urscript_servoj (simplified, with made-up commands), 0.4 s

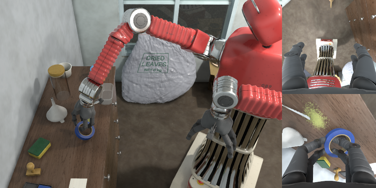R joints -36 137 -3 83 -58 41 112, 551 -610 63, 14 -26 -95, 29 93 -22, 12, tips 19 -14 146, 18 14 145, -18 14 146, -18 -15 146. L joints 121 7 -90 80 -69 97 -16, 505 -44 265, 0 0 -100, 0 -100 0, 126, tips 18 74 147, 18 -74 147, -18 -74 147, -18 74 147. Torso joints 311. Camera 1113 29 1040, -62 -36 -70, -50 87 0
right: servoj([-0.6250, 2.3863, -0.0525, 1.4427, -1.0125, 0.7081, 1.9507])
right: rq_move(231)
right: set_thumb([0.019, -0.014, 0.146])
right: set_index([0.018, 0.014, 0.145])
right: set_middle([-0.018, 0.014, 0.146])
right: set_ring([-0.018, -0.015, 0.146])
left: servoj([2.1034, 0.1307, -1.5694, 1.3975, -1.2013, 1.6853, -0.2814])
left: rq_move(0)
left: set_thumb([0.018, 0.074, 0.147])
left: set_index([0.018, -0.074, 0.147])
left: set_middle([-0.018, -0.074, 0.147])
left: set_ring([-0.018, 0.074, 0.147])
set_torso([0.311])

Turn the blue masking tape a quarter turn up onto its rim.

right: servoj([-0.5933, 2.4848, -0.0738, 1.6263, -1.5038, 0.6958, 2.3228])
right: rq_move(255)
right: set_thumb([0.018, 0.000, 0.139])
right: set_index([0.018, -0.006, 0.136])
right: set_middle([-0.018, -0.008, 0.135])
right: set_ring([-0.018, 0.008, 0.135])
left: servoj([2.1071, 0.1299, -1.5675, 1.3961, -1.1998, 1.6876, -0.2810])
set_torso([0.310])
